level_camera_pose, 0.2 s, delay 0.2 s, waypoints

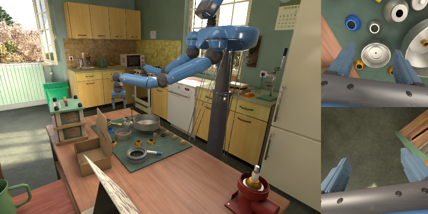R -176 494 2070, 0 100 0, 15 0 -99, 94. L -294 464 1284, 0 100 0, 99 0 13, 69. Base. Camera 1453, 1 34 94, 100 -2 0
R456623768500600500515500401094 L426616571500600500599500513069 B500500500

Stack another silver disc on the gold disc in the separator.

R456631768 L426623571500600500599500513069
